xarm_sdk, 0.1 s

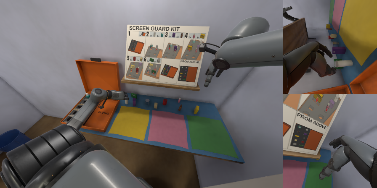R 629 4 377, 0 0 -100, 100 0 0, 96, tips 17 -13 122, 29 106 123, 6 107 125, -18 107 121. L 495 478 95, 72 21 -66, -40 90 -15, 24, tips 17 -18 124, 26 -74 125, 6 -44 75, -13 -40 67. Base. Head 35 42. Camera 119 48 628, 61 43 -67, 57 -82 0
right.set_servo_cartesian([628.8, 4.4, 376.7, 180.0, 0.0, 90.0])
right.set_gripper_position(850)
right.move_thumb(16.9, -12.7, 121.9)
right.move_index(29.1, 106.0, 123.5)
right.move_middle(5.6, 107.0, 124.6)
right.move_ring(-18.0, 106.8, 121.1)
left.set_servo_cartesian([494.8, 477.8, 94.8, -166.9, 47.1, -146.4])
left.set_gripper_position(211)
left.move_thumb(16.7, -18.4, 123.6)
left.move_index(26.0, -73.6, 124.8)
left.move_middle(5.6, -43.8, 74.7)
left.move_ring(-13.1, -40.1, 66.9)
base.move(0.0, 0.0, 0.0)
head.move(35.0, 42.0)

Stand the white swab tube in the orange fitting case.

right.set_servo_cartesian([628.6, 4.6, 377.0, 180.0, 0.0, 90.0])
left.set_servo_cartesian([506.6, 481.3, 75.5, -167.2, 47.1, -146.9])
left.set_gripper_position(212)
left.move_thumb(16.8, -18.9, 123.6)
left.move_index(25.9, -73.2, 124.8)
left.move_middle(5.6, -43.8, 75.4)
left.move_ring(-13.1, -40.1, 67.0)
